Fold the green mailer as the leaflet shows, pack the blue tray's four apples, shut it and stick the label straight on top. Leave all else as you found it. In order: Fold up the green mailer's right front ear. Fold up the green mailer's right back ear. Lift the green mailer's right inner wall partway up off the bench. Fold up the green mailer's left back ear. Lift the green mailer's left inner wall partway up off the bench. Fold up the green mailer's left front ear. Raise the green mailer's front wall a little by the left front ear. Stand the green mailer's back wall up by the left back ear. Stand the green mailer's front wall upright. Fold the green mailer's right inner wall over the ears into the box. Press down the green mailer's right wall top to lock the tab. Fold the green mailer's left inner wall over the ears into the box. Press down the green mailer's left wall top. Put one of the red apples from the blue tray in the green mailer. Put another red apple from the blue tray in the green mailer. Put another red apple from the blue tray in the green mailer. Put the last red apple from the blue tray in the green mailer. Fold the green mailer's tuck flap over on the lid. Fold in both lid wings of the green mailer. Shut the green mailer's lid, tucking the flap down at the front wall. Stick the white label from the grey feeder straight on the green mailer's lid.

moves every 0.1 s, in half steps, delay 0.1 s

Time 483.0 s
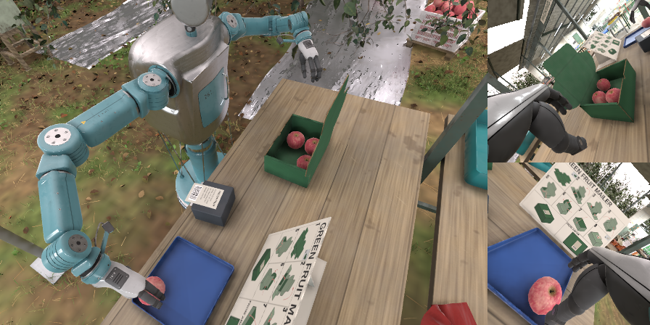C551 R421677293500600501590501457092t515493624i521600625m504601625e373613365 L556649484512594469467533588059t515490624i522416625m504416625e523640584

R497568505
R499568502
R499554502
R499528502
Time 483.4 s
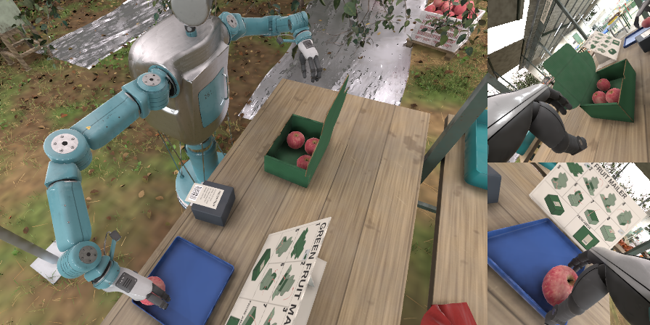C551 R421690294500600501591501458092t515493624i521600625m504601625e376616363 L556649484512594469467533588059t515490624i522416625m504416625e523640584

hold
hold
Rt500506500i500495500m500495500
hold
Rt500506500i500495500
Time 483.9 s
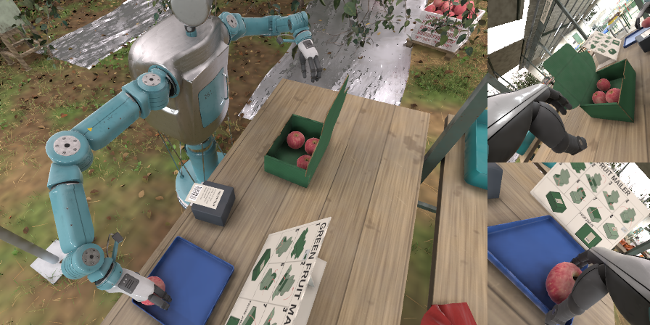C551 R421691294500600501591501458087t515496624i521597625m504598625e376616363 L556649484512594469467533588059t515490624i522416625m504416625e523640584

Rt500506500i501495500m500495500
Rt500506500i501495500m500495500
Rt500506500i500495500m500495500
Rt500506500i500495500m500495500
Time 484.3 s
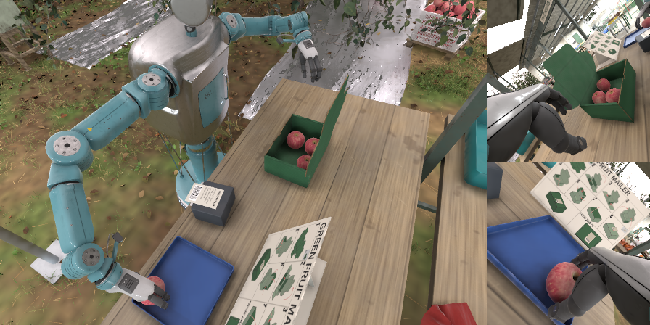C551 R421691294500600501591501458074t515503624i521591625m504592625e376616363 L556649484512594469467533588059t515490624i522416625m504416625e523640584

Rt500501500i500495500m500495500
Ri500495500m500495500
Ri499500500m500495500
Ri500501500m500495500
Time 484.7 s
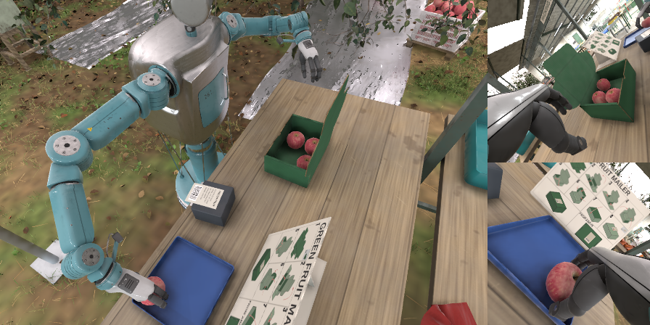C551 R421691294500600501591501458067t515504624i521587625m504586625e376616363 L556649484512594469467533588059t515490624i522416625m504416625e523640584

Rm500495500
Rm500495500
Rt500505500i500497500m500499499
Rt500511500i500494500m500499499
